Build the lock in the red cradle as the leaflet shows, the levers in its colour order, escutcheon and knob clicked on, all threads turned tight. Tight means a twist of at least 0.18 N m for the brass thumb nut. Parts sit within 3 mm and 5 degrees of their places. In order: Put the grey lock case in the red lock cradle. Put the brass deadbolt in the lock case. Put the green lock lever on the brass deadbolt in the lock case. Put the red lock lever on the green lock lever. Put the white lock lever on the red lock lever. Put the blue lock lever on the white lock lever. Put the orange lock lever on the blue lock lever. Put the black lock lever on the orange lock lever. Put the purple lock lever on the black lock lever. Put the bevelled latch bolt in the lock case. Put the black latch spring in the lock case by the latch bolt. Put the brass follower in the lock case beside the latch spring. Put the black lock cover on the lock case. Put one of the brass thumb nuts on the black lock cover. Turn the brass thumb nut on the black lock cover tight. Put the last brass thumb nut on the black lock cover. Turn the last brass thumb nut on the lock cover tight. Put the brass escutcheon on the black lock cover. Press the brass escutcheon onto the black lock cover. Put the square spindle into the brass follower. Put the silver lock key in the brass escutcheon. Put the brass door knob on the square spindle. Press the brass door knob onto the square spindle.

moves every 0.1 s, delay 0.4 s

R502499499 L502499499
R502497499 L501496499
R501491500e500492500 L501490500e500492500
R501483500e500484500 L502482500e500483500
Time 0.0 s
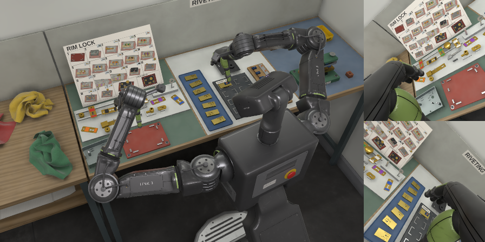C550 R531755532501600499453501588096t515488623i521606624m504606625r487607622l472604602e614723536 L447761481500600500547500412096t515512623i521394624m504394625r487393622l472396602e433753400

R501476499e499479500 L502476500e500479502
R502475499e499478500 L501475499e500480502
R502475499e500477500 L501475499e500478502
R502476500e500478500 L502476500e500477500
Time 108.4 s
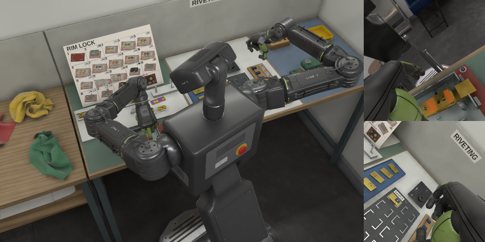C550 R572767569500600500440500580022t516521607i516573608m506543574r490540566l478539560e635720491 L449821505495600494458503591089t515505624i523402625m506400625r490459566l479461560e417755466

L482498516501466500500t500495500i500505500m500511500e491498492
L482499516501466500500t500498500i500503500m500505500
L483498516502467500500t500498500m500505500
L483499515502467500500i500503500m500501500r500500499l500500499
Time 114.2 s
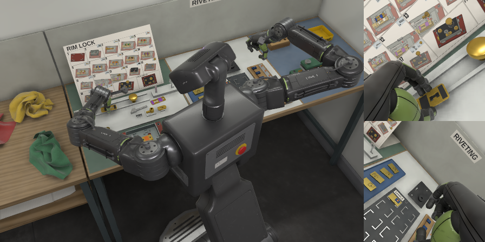C550 R572767569500600500440500580022t516521607i516573608m506543574r490540566l478539560e635721491 L403826549499600501529501404025t515476624i524436626m507436626r490459557l479459552e405750453

L518492480501533499500
L518495480500534499500
L518496481500534499500
L517498481500533499500
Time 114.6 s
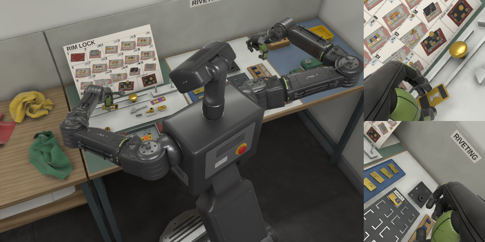C550 R572767569500600500440500580022t516521607i516573608m506543574r490540566l478539560e635720491 L407819545500600501499501400025t515476624i524436626m507436626r490458556l478459551e402747448

L516499482500533499500
L516499482500534499500e507504511
L516499482500534499500e508501514
L516499483500533500500
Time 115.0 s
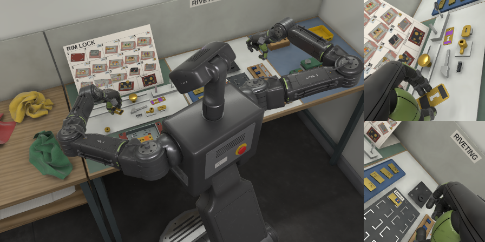C550 R572767569500600500440500580022t516521607i516573608m506543574r490540566l478539560e635720491 L416817536502600501446502416025t515476624i524436626m507436626r490457556l478459551e401754444

L516499483500533500500
L516499482499533500500
L516500482499533500500
L516500483500533500500t503482496i499509497m499510496e512498519
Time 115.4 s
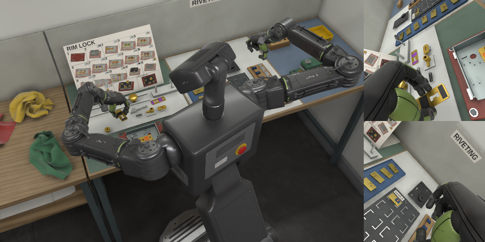C550 R572767569500600500440500580022t516521607i516573608m506543574r490540566l478539560e635720491 L424817529504600500412503453025t515476624i524436626m507436626r490457556l478459551e404755449

L516499482499533500500e512497517
L517499482499533500500e512497516
L517500481499532500500e511497514
L517501481499532500500e510497511
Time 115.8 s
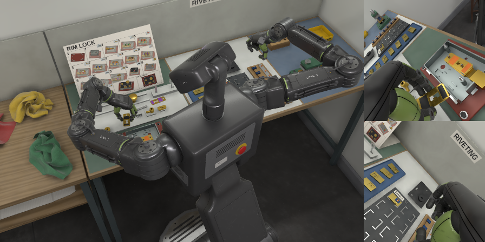C550 R572767569500600500440500580022t516521607i516573608m506543574r490540566l478539560e635720491 L430817523503600497400503495025t515476624i524436626m507436626r490457556l478459551e407756454

L518501480499533500500
L519503480499533501500
L519505480500531501500
L517510482500528500500
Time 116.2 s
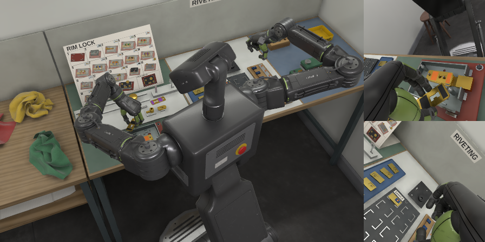C550 R572767569500600500440500580022t516521607i516573608m506543574r490540566l478539560e635720491 L439817514501600495413504549025t516477625i524437625m507437625r490457556l478459551e413754461

L512512486499523500500
L506510492499514500500
L502508497500505500500
L500504499500501500500e503498503
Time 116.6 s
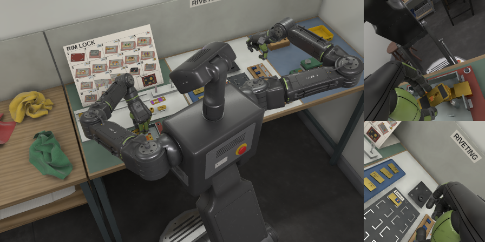C550 R572767569500600500440500580022t516521607i516573608m506543574r490540566l478539560e635720491 L447820507498600494446504584025t516477625i524437625m507437625r490457556l478459551e416755465

Lt501481495m499508496
hold
hold
L500501498501502501500
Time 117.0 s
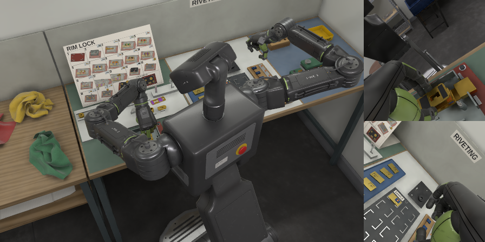C550 R572767569500600500440500580022t516521607i516573608m506543574r490540566l478539560e635720491 L450824504497600494463505593025t516477625i524437625m507437625r490457556l478459551e419757466

L501503498502504501500
L501503498501503501500
L500501498
L499500498
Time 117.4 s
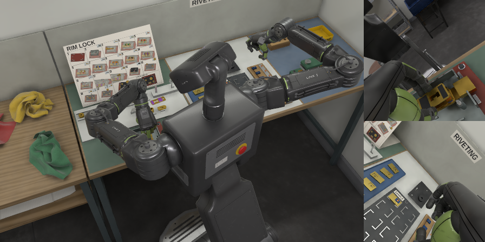C550 R572767569500600500440500580022t516521607i516573608m506543574r490540566l478539560e635720491 L450824504497600494463504593025t516477625i524436625m506437625r490457556l478459551e419756467

L499501499
L499502499501500499500
L500502499501500498500t500481495m500507497
hold
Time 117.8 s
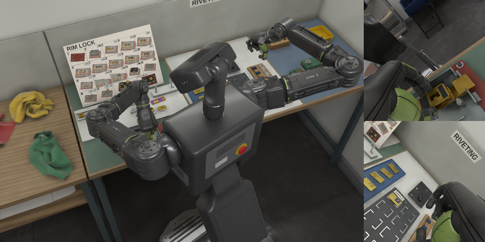C550 R572767569500600500440500580022t516521607i516573608m506543574r490540566l478539560e635720491 L450826504495600495466503594025t516477625i524436625m506437625r490457556l478459551e419756467

hold
hold
Lt500490498i499504499m500504499
L500499498501501500500t501500500i500501500m500501500
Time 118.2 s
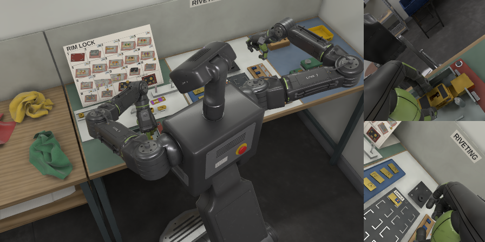C550 R572767569500600500440500580022t516521607i516573608m506543574r490540566l478539560e635720491 L450827504497600496466503594025t516477625i524436625m506437625r490457556l478459551e419757466

Lt500502500i500498500m500498500
L500499499500500500500t500504500i500496500m500496500
Lt500504500i500491500m500492500r500501502l500501501
Lt499502500r500503503l500502505
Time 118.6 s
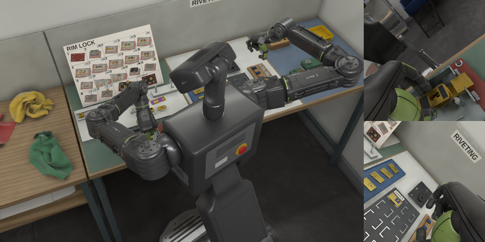C550 R572767569500600500440500580022t516521607i516573608m506543574r490540566l478539560e635720491 L450827504497600496466503594025t515477625i524436625m507436625r490457556l478459551e419757466

L500497498t500499500i500496500m500493501r500502506
L500495498r500501504
L499494498m499495501
L499494498t500499500m499496500r500500502l501500502
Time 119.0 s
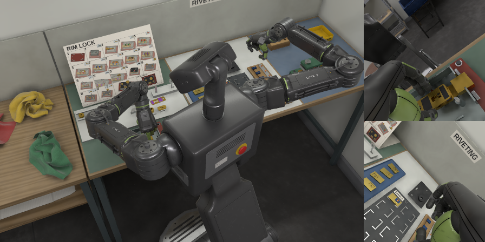C550 R572767569500600500440500580022t516521607i516573608m506543574r490540566l478539560e635720491 L450827504497600496467502594033t516480625i524432626m507433625r490458556l478459551e419757466

L500493499m500499500r500500502
L500494499m500502500r500500502
Lr500500502l500500502
Lm500502500r500500502
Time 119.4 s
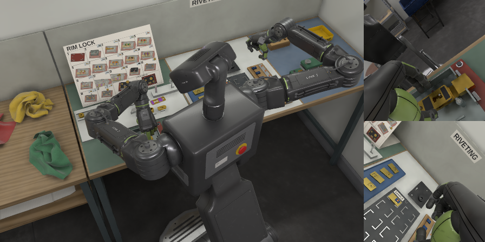C550 R572767569500600500440500580022t516521607i516573608m506543574r490540566l478539560e635720491 L450825504497600496467502594038t516480625i524428626m506426626r490460561l478461556e418756466

Lr500500502l500500502
hold
Lr500500501
Rt500498504i499503505
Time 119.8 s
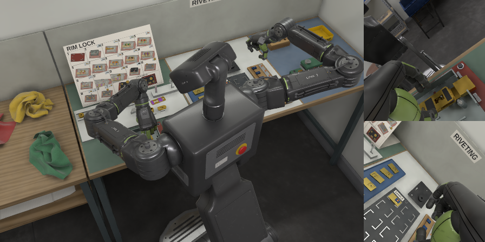C550 R572767569500600500440500580022t516521607i516573608m506543574r490540566l478539560e635720491 L450823504497600496467503594037t515479625i524428626m506428626r490460565l478461559e418756466

Rt501490513i498513514
Rt502478517i498525516
Rt501472512i500527509
Rt500477504
Rt497487500i501508499
Rt497494499
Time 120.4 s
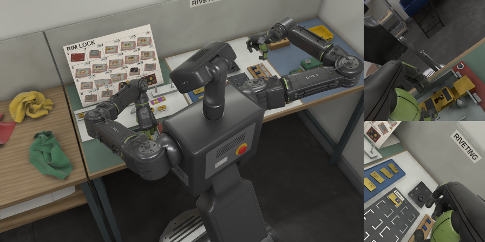C550 R572767569500600500440500580039t518511619i514587622m506543574r490540566l478539560e635720491 L450823504497600496467503594036t515479625i524428626m506428626r490460566l478461560e418756466

hold
hold
R487496498501497500500t500507502i500494502 L500486498
R473494498501494500500t500512502i500488502 L499472497500497500500
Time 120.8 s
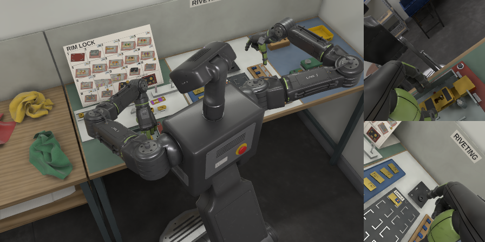C550 R572767569500600500440500580072t516488623i515606623m506543574r490540566l478539560e635720491 L450823504497600496467503594036t515479625i524428626m506428626r490460566l478461560e418756466

R459495499500491500500t500511501 L494462493500485500500e481476489
R449497499500489500500t500511500i500488500 L488458487500473500500e471470478
R444497498500487500500t500509499i500490499 L481462480501468500500e464477462
R445497497500486500500t500510500i500489500 L477469474501467499500e464486452
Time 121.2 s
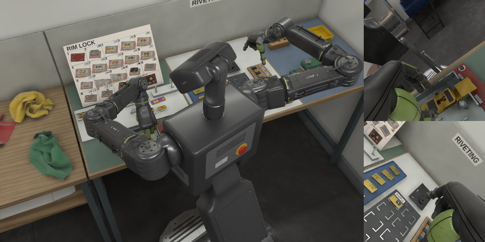C550 R568766569499600500437499578068t515491624i515603625m506543574r490540566l478539560e634720492 L450819504497600496466503594036t515479625i524428626m506428626r490460566l478461560e417755466

R445498497500485500500t500512500i500488500 L475476471500467499500e468488448
R446498498501485500500t500512500i500487500 L475481470500467499500e473495443
R445499499501485500500t500510500i500488500 L475485470500466499500
R445499499500485500500t500509500i500488500 L474487471500466500500
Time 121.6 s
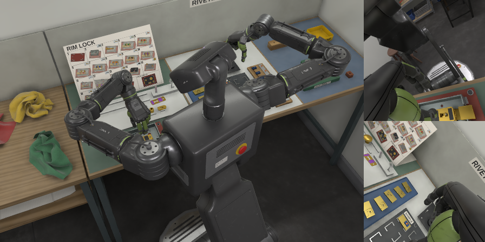C550 R546765569500600500425500566045t515505624i515587625m506543574r490540566l478539560e630724509 L444803497498600496432501574036t515479625i524428626m506428626r490460566l478461560e406744455

R445498499500484500500t500509500i500488500 L475487472500467500500
R445498498501484500500t500509500i500494500 L476486472500467500500
R445498498501484500500t500511500i500494500 L476487472500467500500
R445499498501483500500t500503499i500495499 L476487473501467500500
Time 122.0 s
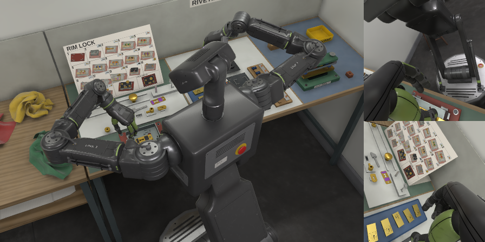C550 R519765568500600499410500544023t515519625i515571626m506543574r490540566l478539560e611736536 L432795483501600497403501524036t515479625i524428626m506428626r490460566l478461560e392741422

R446498498500483501500t500503500i500497500e446506522 L477488473500468500500
R446500499500484501500t500502499i500497499e447504517 L477487473500467500500
R448507500501484501500t501507498i501494498m500500498r500501498l501500498e448506512 L477487474500467500500
R451517499501484500500t500501500i500499500m500501500r500501500l501500500e450509507 L477487474500467500500
